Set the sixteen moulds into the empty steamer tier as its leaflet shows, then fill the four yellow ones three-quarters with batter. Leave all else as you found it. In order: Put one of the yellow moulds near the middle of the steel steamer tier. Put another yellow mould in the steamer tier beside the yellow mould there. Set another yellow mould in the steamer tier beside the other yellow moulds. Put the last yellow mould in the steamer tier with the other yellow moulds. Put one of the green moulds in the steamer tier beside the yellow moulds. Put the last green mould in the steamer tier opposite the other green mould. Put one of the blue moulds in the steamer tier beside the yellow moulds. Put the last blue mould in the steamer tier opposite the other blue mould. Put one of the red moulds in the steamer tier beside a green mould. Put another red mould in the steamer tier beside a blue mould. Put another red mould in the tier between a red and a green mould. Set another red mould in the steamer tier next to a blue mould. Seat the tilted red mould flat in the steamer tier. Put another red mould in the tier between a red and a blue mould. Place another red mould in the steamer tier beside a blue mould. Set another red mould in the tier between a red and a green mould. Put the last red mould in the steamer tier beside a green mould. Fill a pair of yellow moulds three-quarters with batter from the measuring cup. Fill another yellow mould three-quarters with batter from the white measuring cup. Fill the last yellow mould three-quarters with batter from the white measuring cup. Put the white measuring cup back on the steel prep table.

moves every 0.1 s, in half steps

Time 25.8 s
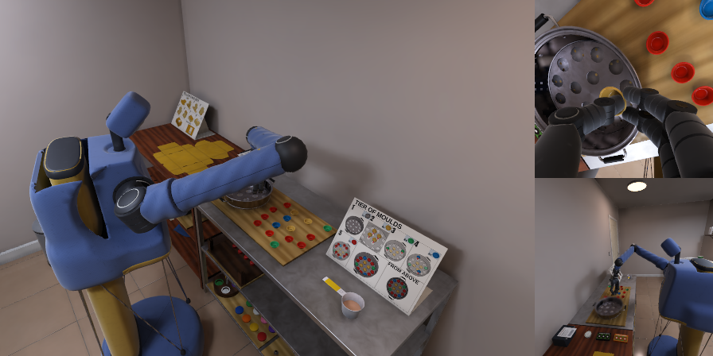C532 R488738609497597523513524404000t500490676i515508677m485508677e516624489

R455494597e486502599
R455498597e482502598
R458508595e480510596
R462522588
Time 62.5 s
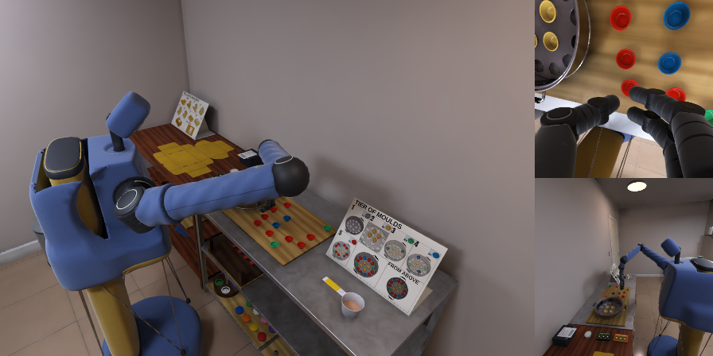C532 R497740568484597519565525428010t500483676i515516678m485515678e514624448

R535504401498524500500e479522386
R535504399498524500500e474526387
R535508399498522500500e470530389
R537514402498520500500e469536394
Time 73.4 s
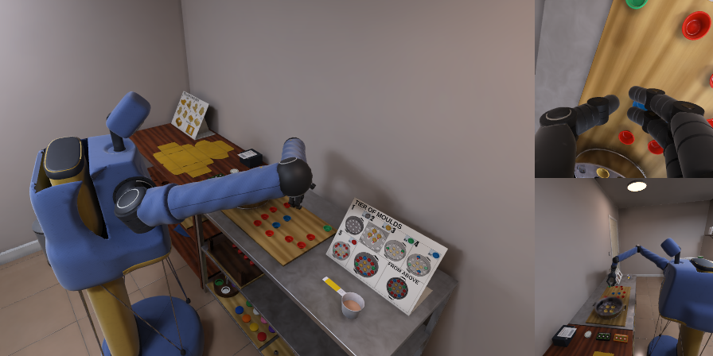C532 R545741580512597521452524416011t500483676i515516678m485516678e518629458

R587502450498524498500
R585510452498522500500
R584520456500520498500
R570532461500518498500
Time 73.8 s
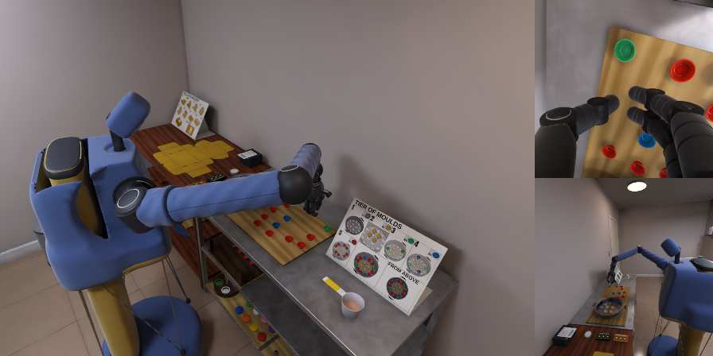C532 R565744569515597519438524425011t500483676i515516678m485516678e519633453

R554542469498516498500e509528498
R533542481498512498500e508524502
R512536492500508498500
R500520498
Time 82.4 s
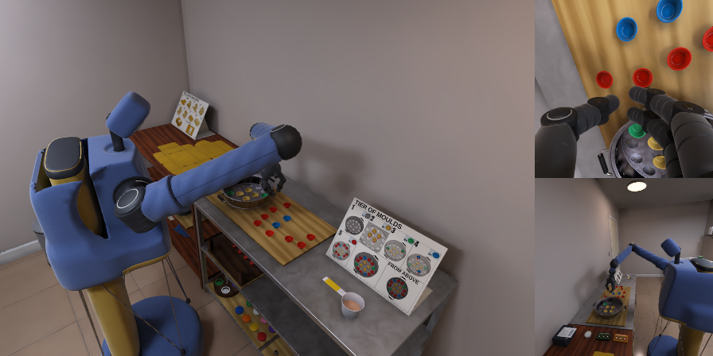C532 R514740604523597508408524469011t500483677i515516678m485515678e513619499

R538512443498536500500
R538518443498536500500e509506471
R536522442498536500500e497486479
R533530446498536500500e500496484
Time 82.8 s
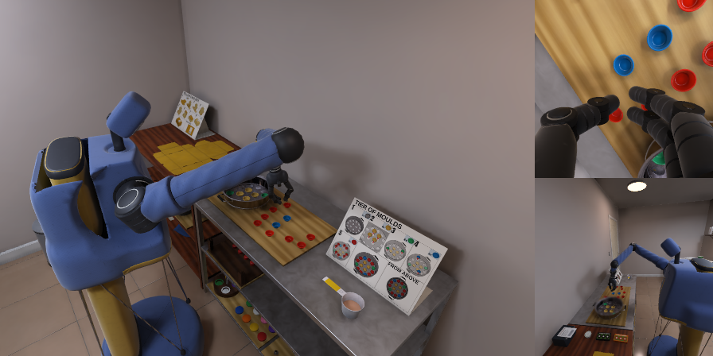C532 R523745591524597501403524496011t500483677i515516678m485515678e514619493

R529540453500532500500e510518484
R520544468500526498500e516532493
R509538486498518498500
R501524496
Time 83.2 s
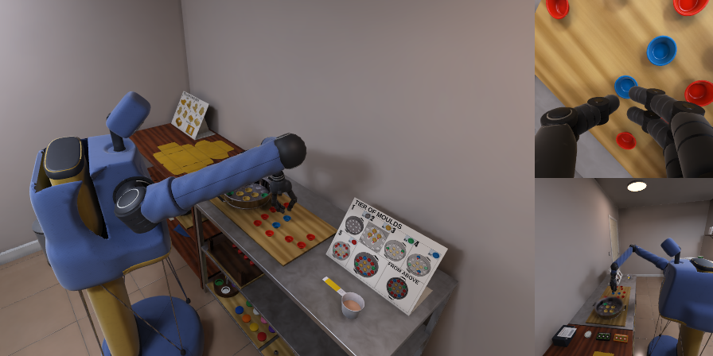C532 R527754585524597497404524512011t500483677i515516678m485515678e516623491

R498506502500502500500
hold
hold
R491512494
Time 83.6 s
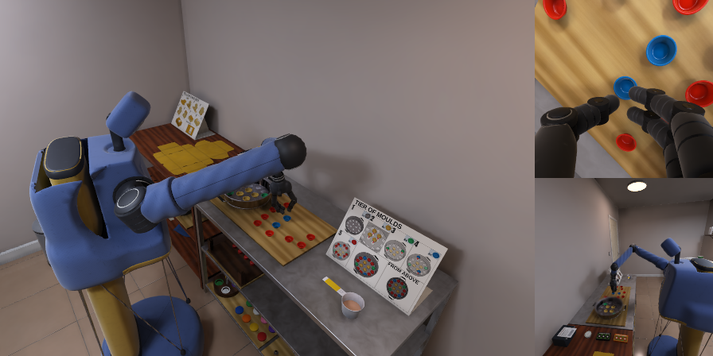C532 R527754585524597497404524513011t500483677i515516678m485515678e516624491

R486530489
R486542491
R491542496
R494534499
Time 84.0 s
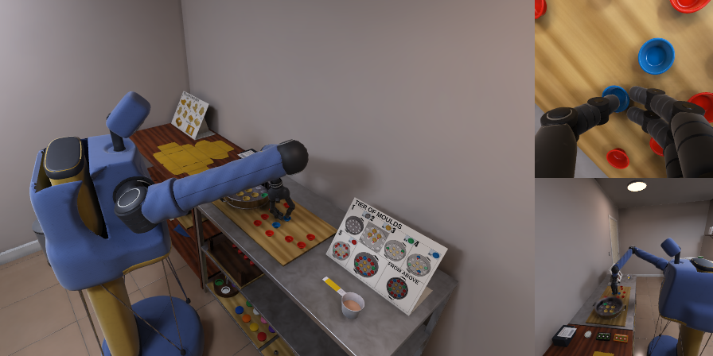C532 R525764583524597497404524513011t500483677i515516678m485515678e518629492

R496524501e504516509
R496512501
Rm500501501
Ri500502501m500502501
Ri500503501
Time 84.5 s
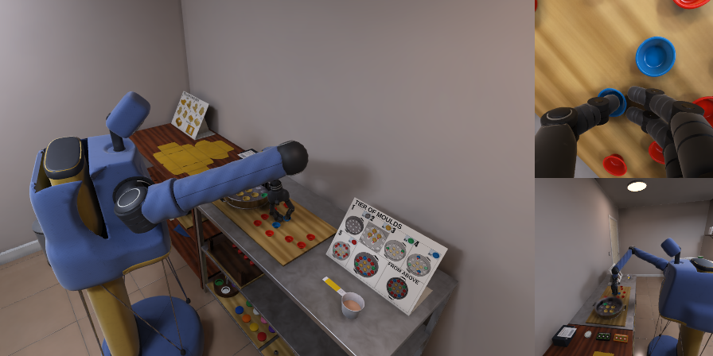C532 R525766583524597497404524513009t500483677i515514677m485514677e519631493

Rt500505500i500498501m500498501
Ri500497501m500497501
Rt500505500i500497501m500497501
Rt500505500i500496501m500496501
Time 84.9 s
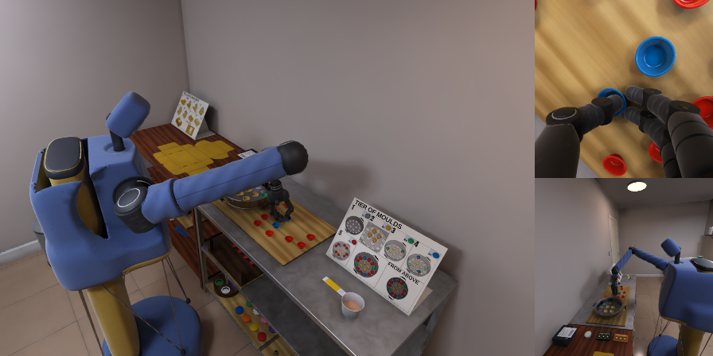C532 R524766583524597497404524513000t500488677i515511678m485511678e519631493

R500496500t500505500i500496501m500496501
R500474500t500502499i500499500m500499500
R498446502t500504498i500498498m500498498
R492420506500498500500i500497498m500497498
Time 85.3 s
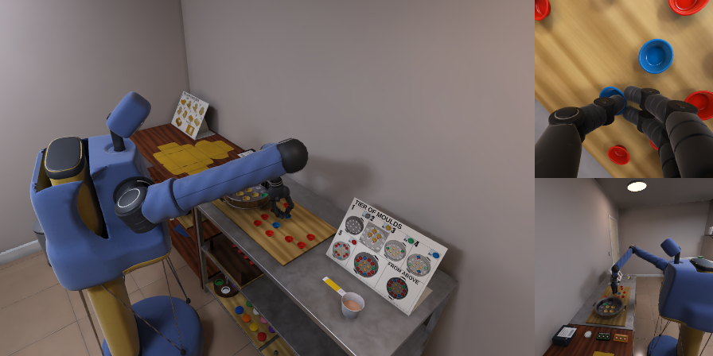C532 R525759583524597497404524512000t500490676i515509678m485509678e518628491

R486410515498494500500t500505498i500496498m500496498e480450496
R473416537498490500500e475448519
R458432560500488500500e476460542
R448454574500486500500e478476559
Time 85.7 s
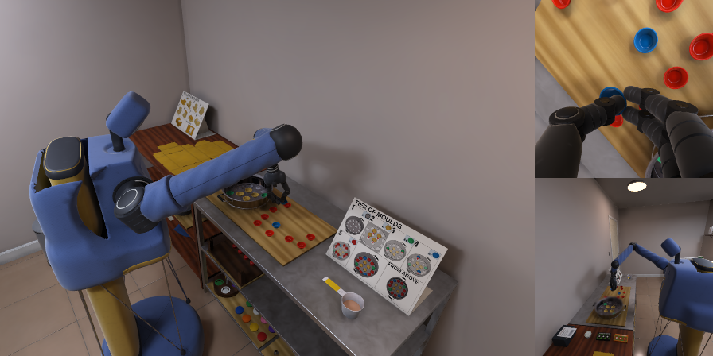C532 R518743593524597499403524505000t500491676i515509677m485509678e513617495

R444470582500484500500e480486569
R440484583500482500500e481496574
R440488583500482500500e481500576
R438492584500482500500e478502579
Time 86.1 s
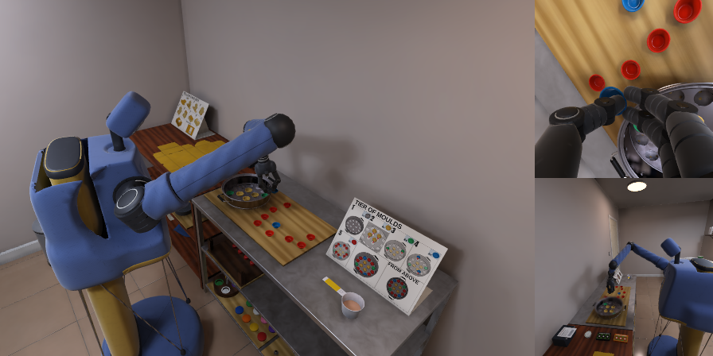C532 R506739611524597502403524492000t500491676i515509677m485509678e508614511

R437494586500482500500e474502576
R437494586502482500500e473504576
R440494585502482500500
R442494583502484500500
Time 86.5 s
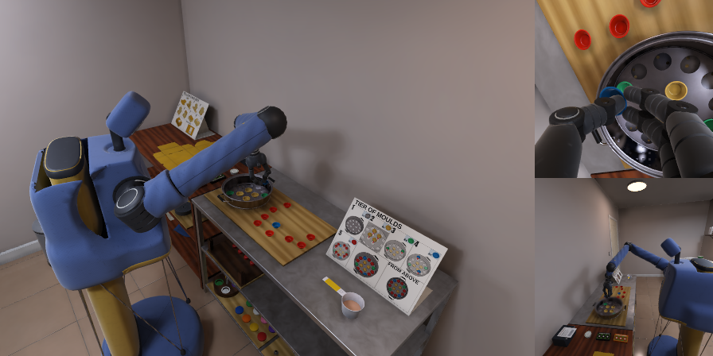C532 R493738630523597505405524479000t500491676i515509677m485509678e501613528

R439494587500484500500
R439494587500484498500e460504577
R437496586502484498500e456504574
R440506583502486500500e461514571
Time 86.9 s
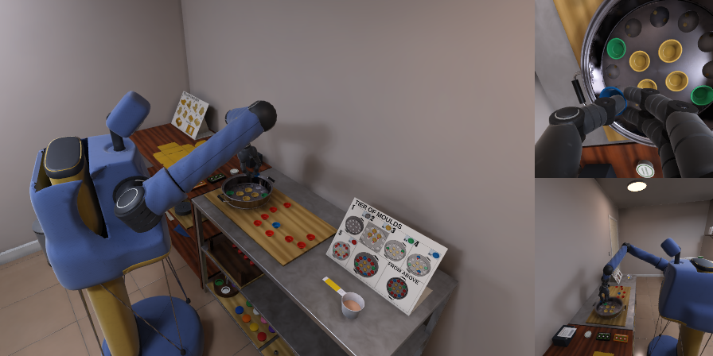C532 R480738649523597508408524468000t500491676i515509677m485509678e492614545

R446522576502486500500
R463548553502490500500
R479566528
R491562510
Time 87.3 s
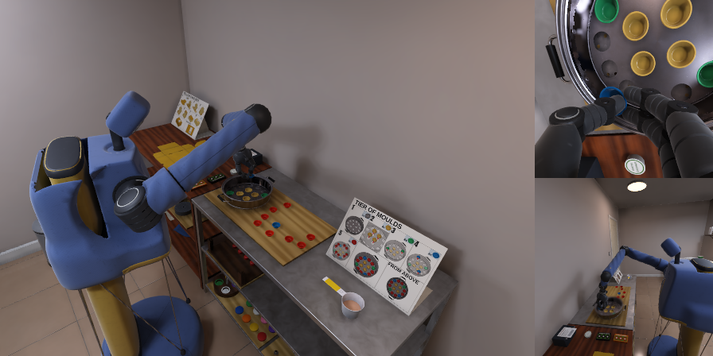C532 R474749659522597509410524463000t500491676i515509677m485509678e488622557

R496544501
R498522498
hold
hold
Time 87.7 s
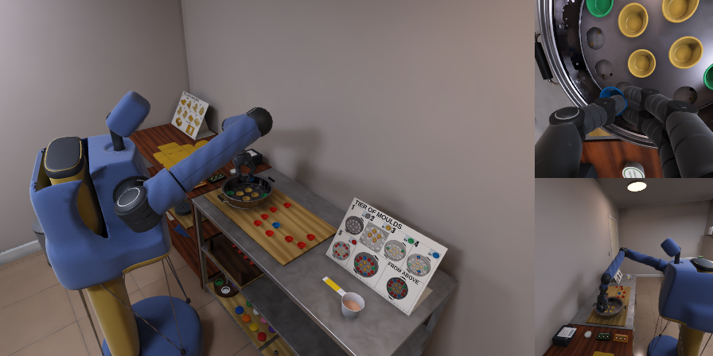C532 R474754659522597509410524463000t500491676i515509677m485509677e489626559

R498498500
hold
hold
R498498498
hold
R498498500
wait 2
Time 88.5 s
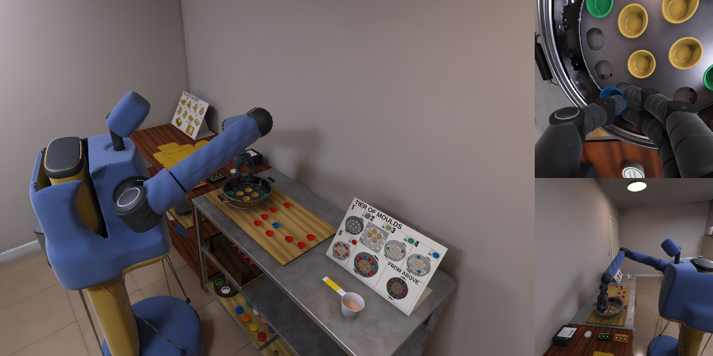C532 R474754659522597509410524463000t500491676i515509677m485509678e489626559

R498512502
R499524504e497516512
R499530504
R498526502
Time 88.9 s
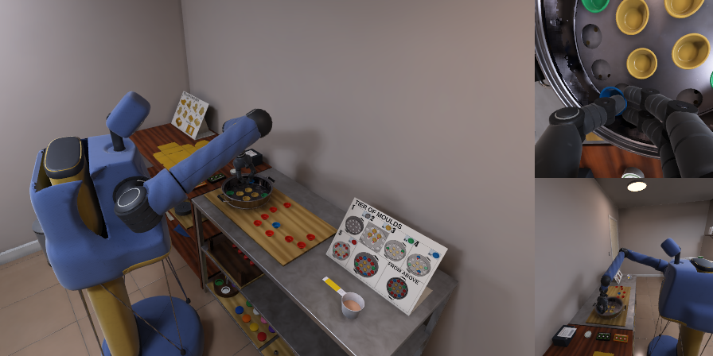C532 R474759659522597509410524463000t500491676i515509677m485509677e489628560

R498522500
R498516500
R498508500
R496502499
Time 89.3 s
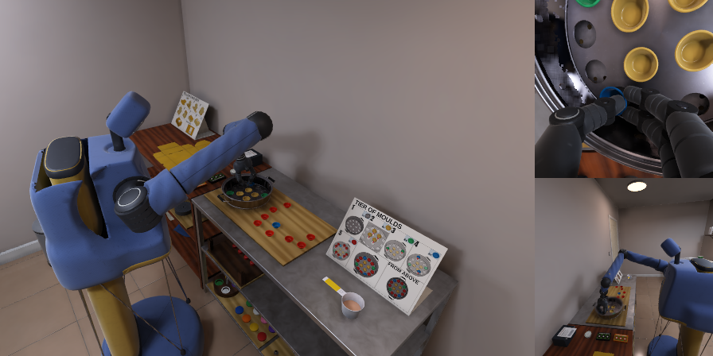C532 R474763659522597509410524463000t500491676i515509677m485509677e489631561

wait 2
Rt500503499i500497499m500497499
Rt500501500i500499500m500499500
Rt500499500i500501500m500501500
Rt500498500i500502500m500502500
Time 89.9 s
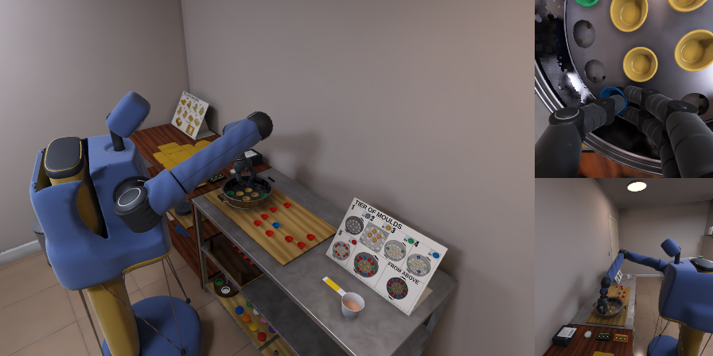C532 R474763659522597509410524463000t500490677i515509678m485510678e489631561

Rt500497500i500504500m500504500
Rt500496500i500505500m500505500
Rt500495500
Rt500496500i500503500m500503500
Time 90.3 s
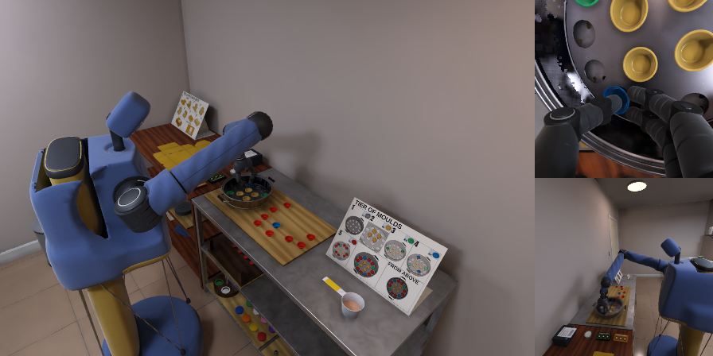C532 R474763659522597509410524463007t500485677i515514678m485514678e489631561

Rt500497500i500502500
hold
R498494500m500501500
R498472500
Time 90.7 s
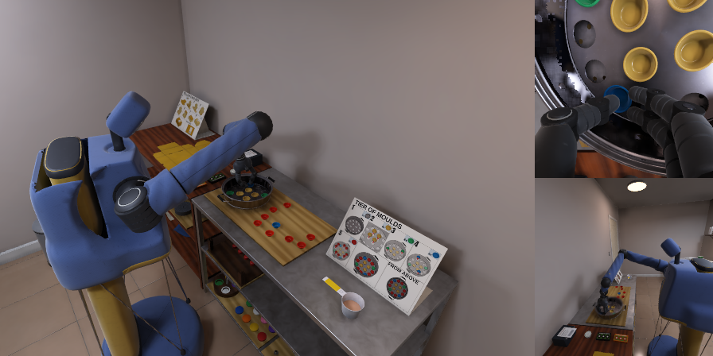C532 R474762659522597509410524463010t500483677i515516678m485516678e489631561

R498444500
R500420498498504500500
R503408495498512500500e485448484
R509416477500524500500
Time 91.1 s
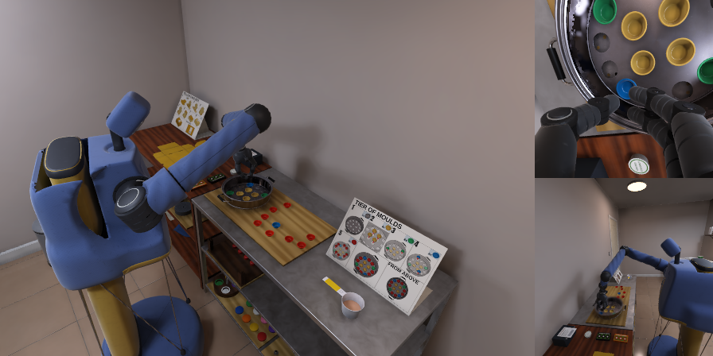C532 R475745658523597508408524469011t500483677i515516678m485516678e487621558

R520432457500534500500
R529462443500536500500e499458467
R535486434498538500500e499460469
R531496435498538500500e513484470
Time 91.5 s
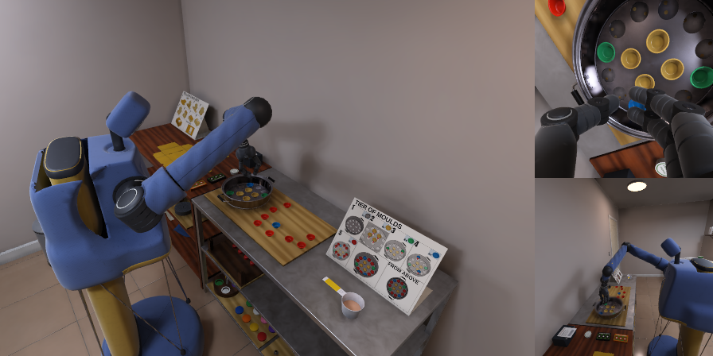C532 R481738645524597502403524495011t500483677i515516678m485516678e488612550

R533500438498538500500e513486470
R532502440498538500500e502476472
R530500441498538500500e508486473
R528500441498538500500e522502468
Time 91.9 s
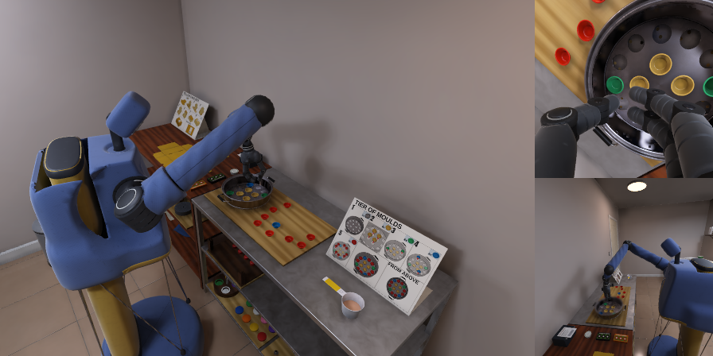C532 R488739632524597495406524523011t500483677i515516678m485516678e490608542

R530502441500538500500e524506468
R529502445500536500500e508488473
R527500447498538500500e501482476
R527498447498538500500e513494472
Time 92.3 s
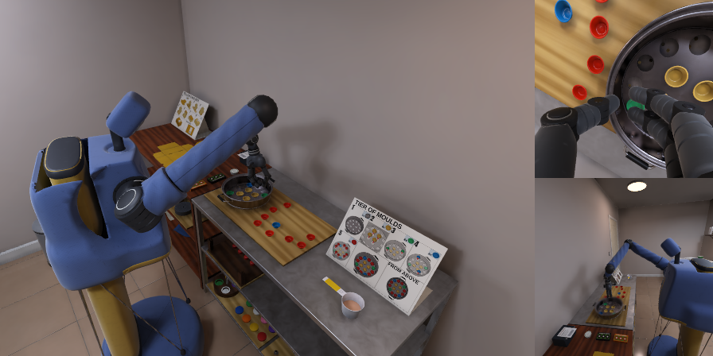C532 R495739619521597488416524549011t500483677i515516678m485516678e493605535

R527502445498536500500e524510467
R529502443498538500500e529514462
R529502445500538500500e527514463
R529500445500538500500e525512461
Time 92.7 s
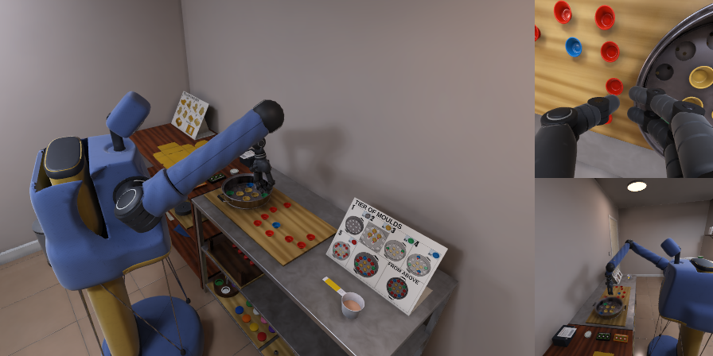C532 R502740606517597483433524571011t500483677i515516678m485516678e498607526

R527500445498536500500e514498466
R527500445498536500500e503484470
R529502443498538500500e510492463
R530504439500538500500e523510452
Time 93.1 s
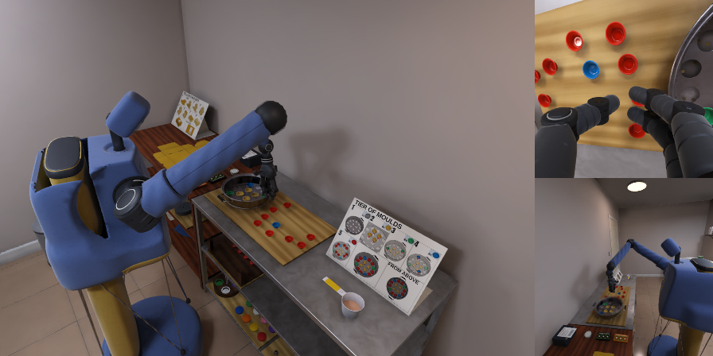C532 R508741594511597479456524586011t500483677i515516678m485516678e500605517

R533506438500536500500
R533510436500538500500
R533518436498538500500
R530530439498536500500e529532453
